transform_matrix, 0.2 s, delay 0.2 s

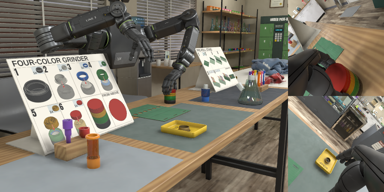R 456 -341 247, 0 0 -100, 100 0 0, 81, tips 13 -10 103, 18 89 104, 3 89 105, -11 90 102, -24 88 86. L 375 33 57, -1 0 -100, 29 96 0, 54, tips 12 -6 104, 18 -73 105, 3 -73 105, -10 -68 103, -23 -70 92. Base. Camera 1129 -1309 319, -55 81 -18, 83 56 0
right matrix: 0.000 1.000 -0.002 0.456 1.000 0.000 0.001 -0.341 0.001 -0.002 -1.000 0.247; gripper: 0.081; thumb: 0.013 -0.010 0.103; index: 0.018 0.089 0.104; middle: 0.003 0.089 0.105; ring: -0.011 0.090 0.102; little: -0.024 0.088 0.086
left matrix: -0.957 0.291 -0.008 0.375 0.291 0.957 -0.002 0.033 0.007 -0.004 -1.000 0.057; gripper: 0.054; thumb: 0.012 -0.006 0.104; index: 0.018 -0.073 0.105; middle: 0.003 -0.073 0.105; ring: -0.010 -0.068 0.103; little: -0.023 -0.070 0.092
base: 0.000 0.000 0.000

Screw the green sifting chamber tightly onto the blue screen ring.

right matrix: 0.000 1.000 -0.003 0.456 1.000 0.000 0.001 -0.340 0.001 -0.003 -1.000 0.247
left matrix: -0.952 0.307 0.001 0.375 0.307 0.952 0.003 0.034 0.000 0.003 -1.000 0.047; gripper: 0.038; thumb: 0.014 -0.022 0.103; index: 0.018 -0.063 0.105; middle: 0.003 -0.068 0.105; ring: -0.010 -0.067 0.103; little: -0.023 -0.069 0.092
